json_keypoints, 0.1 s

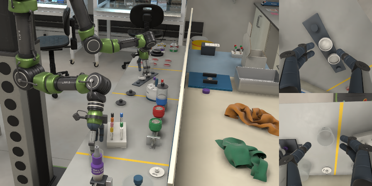R 387 -373 917, 0 0 -100, -7 100 0, 73, tips 0 -46 146, 12 45 147, -12 44 147. L 422 503 889, 0 -1 -100, -59 81 -1, 56, tips 0 37 146, 12 -36 147, -12 -36 146. Base. Camera 707 -1334 1622, -14 89 -43, 98 18 3
{"right": {"points": [387.6, -373.7, 1037.0, 390.6, -420.0, 916.9, 383.9, -326.9, 917.1], "thumb": [0.0, -46.0, 145.7], "index": [11.5, 44.7, 146.6], "middle": [-11.5, 44.3, 147.0]}, "left": {"points": [422.0, 504.1, 1008.7, 400.1, 534.2, 888.4, 444.9, 472.8, 889.0], "thumb": [0.0, 37.2, 145.7], "index": [11.5, -36.0, 146.7], "middle": [-11.5, -35.8, 146.4]}, "base": [0.0, 0.0, 0.000]}

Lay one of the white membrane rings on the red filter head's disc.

{"right": {"points": [387.6, -374.0, 1037.0, 390.7, -420.5, 916.8, 383.9, -326.9, 917.1], "thumb": [0.0, -46.3, 145.7], "index": [11.5, 45.0, 146.5], "middle": [-11.5, 44.7, 147.0]}, "left": {"points": [422.0, 503.9, 1006.4, 400.2, 533.9, 886.2, 444.8, 472.7, 886.7], "thumb": [0.0, 37.4, 145.6], "index": [11.5, -35.7, 147.0], "middle": [-11.5, -36.1, 146.4]}, "base": [-0.2, -0.1, 0.000]}
